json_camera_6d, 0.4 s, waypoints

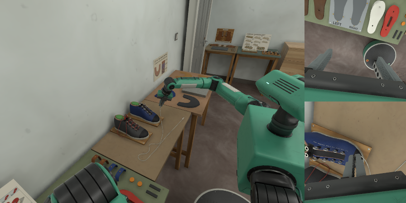R 67 23 1213, -26 71 65, 96 21 17, 5. L -93 315 344, 2 84 54, 40 -50 76, 110. Base. Camera 817, -2 -84 -54
{"right": {"position": [0.067, 0.023, 1.213], "rotation": [0.013, -0.669, 0.743, 0.964, 0.205, 0.168], "gripper": 0.005}, "left": {"position": [-0.093, 0.315, 0.344], "rotation": [-0.914, -0.203, 0.351, 0.405, -0.504, 0.763], "gripper": 0.110}, "base": [0.000, 0.000, 0.000]}

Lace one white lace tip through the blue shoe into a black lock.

{"right": {"position": [0.022, 0.046, 1.224], "rotation": [0.459, -0.686, 0.565, 0.848, 0.528, -0.048], "gripper": 0.000}, "left": {"position": [-0.093, 0.315, 0.344], "rotation": [-0.914, -0.204, 0.351, 0.405, -0.503, 0.763], "gripper": 0.110}, "base": [0.000, 0.000, 0.000]}
